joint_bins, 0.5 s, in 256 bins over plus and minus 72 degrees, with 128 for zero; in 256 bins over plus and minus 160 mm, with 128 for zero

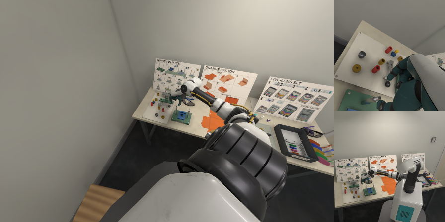R joints 0 56 93 69 -58 -20, 435 -479 152, -3 2 -100, 94 33 -2, 27, tips 15 17 124, 16 75 125, 6 43 73, -10 40 65, -21 39 59. Torso joints 454. Base. Head -41 51. Camera 47 -57 763, 47 -41 -78, -66 -75 0

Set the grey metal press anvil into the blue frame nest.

145 87 127 75 114 148 46 129 139 127 129 118 127 128 128 128 128 128 127 128 128 127 128 128 128 128 128 128
